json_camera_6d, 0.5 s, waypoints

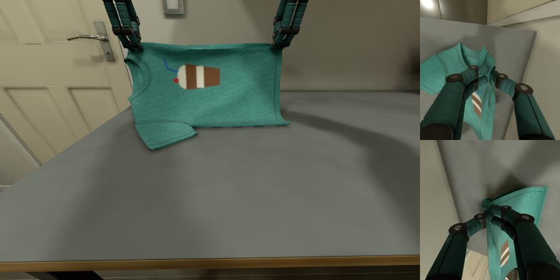R 181 -262 377, -1 60 80, 2 80 -60, 0, tips 0 -3 145, 12 8 146, -12 8 146. L -194 -253 367, 0 60 80, -2 -80 60, 0, tips 0 7 146, 12 -9 147, -12 -10 147. Base. Head 0 32. Camera 162, 0 -85 -52
{"right": {"position": [0.181, -0.262, 0.377], "rotation": [1.000, -0.010, 0.019, 0.019, 0.801, -0.598], "gripper": 0.000, "thumb": [0.000, -0.003, 0.145], "index": [0.012, 0.008, 0.146], "middle": [-0.012, 0.008, 0.146]}, "left": {"position": [-0.194, -0.253, 0.367], "rotation": [-1.000, 0.016, -0.012, -0.020, -0.797, 0.603], "gripper": 0.000, "thumb": [0.000, 0.007, 0.146], "index": [0.012, -0.009, 0.147], "middle": [-0.012, -0.010, 0.147]}, "base": [0.000, 0.000, 0.000], "head": [0.001, 0.550]}

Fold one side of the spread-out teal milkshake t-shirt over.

{"right": {"position": [0.181, -0.323, 0.362], "rotation": [1.000, 0.000, 0.012, 0.005, 0.907, -0.422], "gripper": 0.000, "thumb": [0.000, 0.022, 0.129], "index": [0.012, -0.011, 0.136], "middle": [-0.012, -0.012, 0.136]}, "left": {"position": [-0.195, -0.315, 0.355], "rotation": [-1.000, 0.008, -0.008, -0.011, -0.899, 0.437], "gripper": 0.000, "thumb": [0.000, -0.021, 0.129], "index": [0.012, 0.014, 0.135], "middle": [-0.012, 0.012, 0.136]}, "base": [0.000, 0.000, 0.000], "head": [-0.002, 0.548]}
